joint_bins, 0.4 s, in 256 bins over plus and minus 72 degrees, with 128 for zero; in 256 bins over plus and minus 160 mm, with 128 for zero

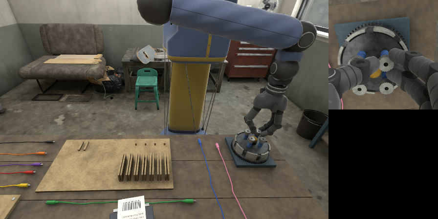R joints 93 3 -101 92 -79 2 97, 690 193 117, 1 0 -100, 13 99 1, 10, tips 0 -16 176, 15 17 178, -15 16 178. Torso joints 731. Base. Camera 1228 -190 579, -82 -1 -57, -2 100 1

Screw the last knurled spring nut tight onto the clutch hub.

129 128 128 129 129 128 197 0 128 128 128 128 128 128 128 128 128 125 128 128 128
